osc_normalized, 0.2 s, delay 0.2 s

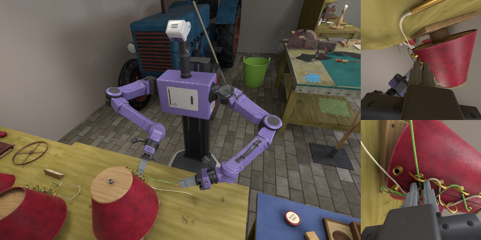R 634 -13 135, 90 -3 -44, 41 45 79, 12. L 587 169 83, 44 -87 -23, 83 29 48, 5. Base. Camera 990 383 787, -72 -34 -61, -37 92 -8

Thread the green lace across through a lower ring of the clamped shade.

[0.000, 0.000, 0.000, 0.000, 0.000, 0.000, 0.75, -0.074, 0.260, -0.044, 0.062, 0.237, -0.065, 1.00, 0.000, 0.000, 0.000]
